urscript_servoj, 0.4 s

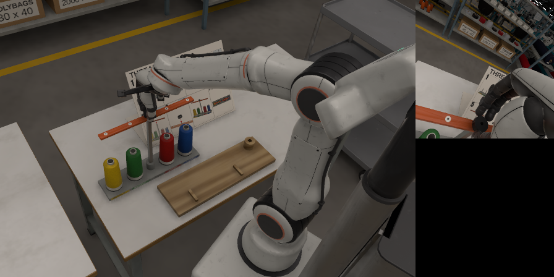R joints 6 -4 127 -49 33 54, 570 -105 1058, 4 -2 -100, 81 -59 4, 28, tips 21 42 176, 33 90 178, 8 92 178, -14 57 94, -30 55 85. Torso joints 552. Base. Camera -15 523 1890, 34 -58 -74, -81 -58 8
servoj([0.1049, -0.0764, 2.2093, -0.8612, 0.5683, 0.9354])
rq_move(203)
set_thumb([0.021, 0.042, 0.176])
set_index([0.033, 0.090, 0.178])
set_middle([0.008, 0.092, 0.178])
set_ring([-0.014, 0.057, 0.094])
set_little([-0.030, 0.055, 0.085])
set_torso([0.552])
set_base([0.000, 0.000, 0.0000])

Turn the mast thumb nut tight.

servoj([0.0881, -0.0693, 2.2016, -0.9124, 0.6120, 1.0083])
rq_move(208)
set_thumb([0.021, 0.041, 0.176])
set_index([0.034, 0.088, 0.178])
set_middle([0.008, 0.086, 0.178])
set_ring([-0.014, 0.057, 0.093])
set_little([-0.030, 0.056, 0.084])
